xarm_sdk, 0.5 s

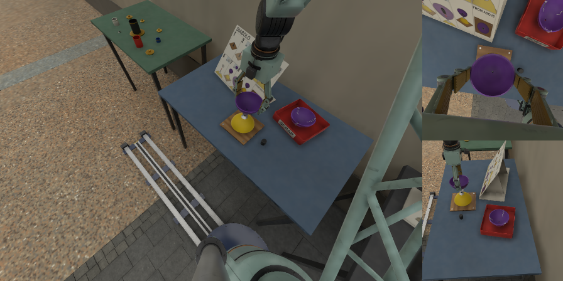R 502 517 194, 0 0 -100, 3 -100 0, 125. Camera 24 258 758, 33 35 -88, 73 -68 0
arm.set_servo_cartesian([502.2, 516.6, 193.9, -180.0, 0.1, 1.6])
arm.set_gripper_position(602)

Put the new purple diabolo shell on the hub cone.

arm.set_servo_cartesian([502.1, 517.0, 180.7, -180.0, 0.1, 1.6])
arm.set_gripper_position(548)
